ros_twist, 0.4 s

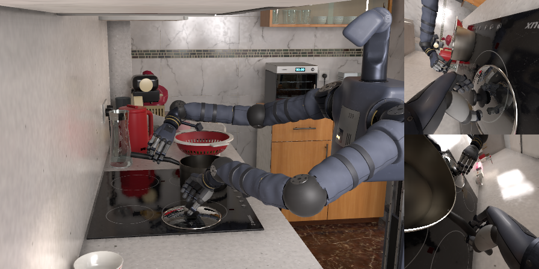R 663 -400 1008, 46 7 -89, 12 98 14, 9, tips 16 33 124, 22 54 125, 5 59 124, -13 59 122, -28 54 109. L 571 -83 945, 54 -18 -82, 16 98 -11, 58, tips 15 -10 124, 21 -83 126, 4 -83 125, -12 -84 122, -28 -86 109. Camera 704 1278 1493, -12 -97 -23, -99 12 0

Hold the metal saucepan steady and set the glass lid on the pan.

right_twist: {linear: {x: -0.009, y: 0.023, z: 0.000}, angular: {x: 0.01, y: -0.01, z: -0.31}}
right_gripper: {position: 0.000}
right_thumb: {thumb_x: 0.000, thumb_y: 0.000, thumb_z: 0.000}
right_index: {index_x: 0.000, index_y: 0.000, index_z: 0.000}
right_middle: {middle_x: 0.000, middle_y: 0.000, middle_z: 0.000}
right_ring: {ring_x: 0.000, ring_y: 0.000, ring_z: 0.000}
right_little: {little_x: 0.000, little_y: 0.000, little_z: 0.000}
left_twist: {linear: {x: 0.000, y: 0.000, z: 0.000}, angular: {x: 0.00, y: 0.00, z: 0.00}}
left_gripper: {position: 0.058}
left_thumb: {thumb_x: 0.000, thumb_y: 0.000, thumb_z: 0.000}
left_index: {index_x: 0.000, index_y: 0.000, index_z: 0.000}
left_middle: {middle_x: 0.000, middle_y: 0.000, middle_z: 0.000}
left_ring: {ring_x: 0.000, ring_y: 0.000, ring_z: 0.000}
left_little: {little_x: 0.000, little_y: 0.000, little_z: 0.000}
